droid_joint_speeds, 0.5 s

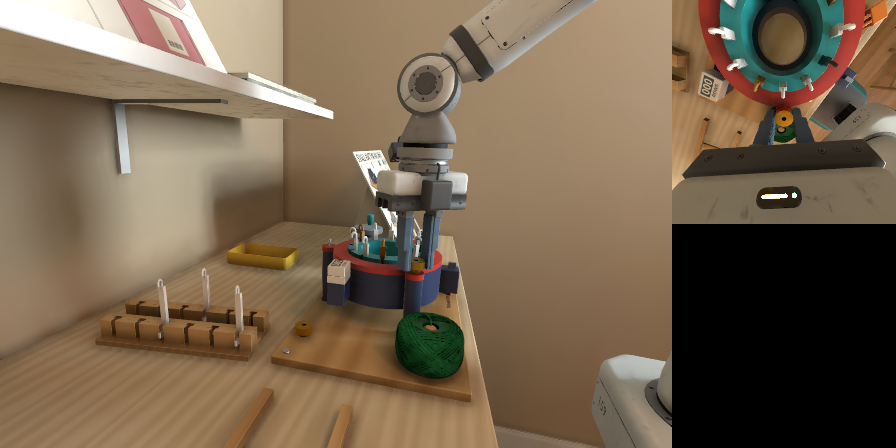R joints -1 2 126 0 52 -130, 429 5 908, 0 0 -100, -76 -65 0, 25. Torso joints 359. Base. Camera 362 482 1060, 36 -91 -22, -93 -37 3

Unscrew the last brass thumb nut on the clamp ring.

[0.00, 0.00, 0.00, 0.00, 0.00, -0.44, 0.64, 0.000, 0.000, 0.000, 0.000]
